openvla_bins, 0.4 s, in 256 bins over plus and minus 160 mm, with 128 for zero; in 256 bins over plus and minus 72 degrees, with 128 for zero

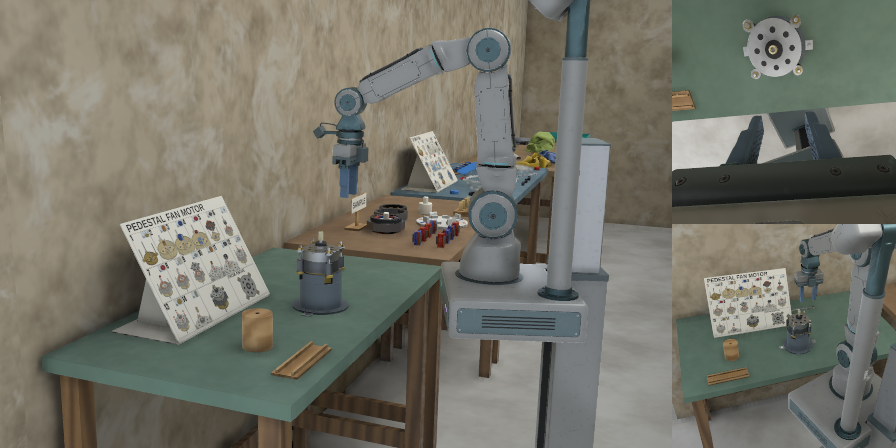R 32 -83 1943, -2 98 21, 39 -19 90, 45. Base. Camera 1450, 1 -98 -21

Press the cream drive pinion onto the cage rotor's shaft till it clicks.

done
